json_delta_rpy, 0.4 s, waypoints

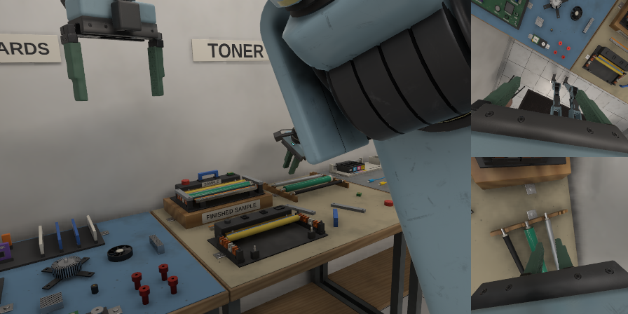R 620 -419 94, 45 -12 -89, 85 -24 47, 24. L 426 284 387, 0 0 -100, 0 -100 0, 110. Base. Camera -39 533 384, 68 -70 -21, -73 -69 -5

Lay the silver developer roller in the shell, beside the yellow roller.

{"right": {"position": {"x": 15.9, "y": -33.2, "z": -41.5}, "rotation": {"roll": 0.7, "pitch": -0.5, "yaw": 0.0}}, "left": {"position": {"x": 0.0, "y": 0.1, "z": -0.2}}, "base": {"forward": 0.1, "left": -0.2, "turn_left": 0.0}}
